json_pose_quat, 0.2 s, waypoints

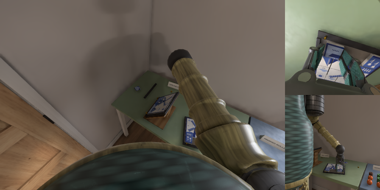R 328 -504 38, 24 -11 -96, 40 92 -1, 56. Camera 126 -10 880, 63 -8 -77, -12 -99 0
{"arm": {"position": [0.328, -0.504, 0.038], "rotation": [0.130, 0.202, 0.970, -0.030], "gripper": 0.056}}

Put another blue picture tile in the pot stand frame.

{"arm": {"position": [0.329, -0.503, 0.039], "rotation": [0.123, 0.206, 0.969, -0.062]}}
